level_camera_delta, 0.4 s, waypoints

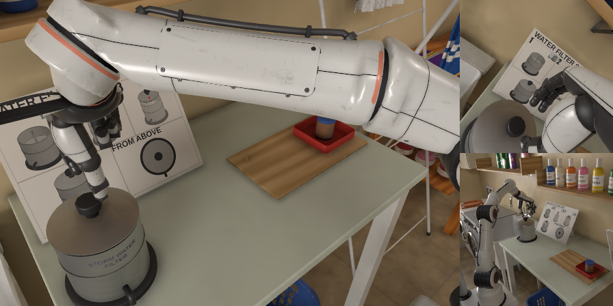R -233 392 447, 2 100 1, -57 0 82, 60, tips 21 26 176, 34 107 178, 9 107 178, -14 57 91, -31 56 81. Camera 630, -1 62 79, 100 1 0

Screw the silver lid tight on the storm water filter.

R507500516500465501499t500500500i500500500m500500500r500500502l501499503
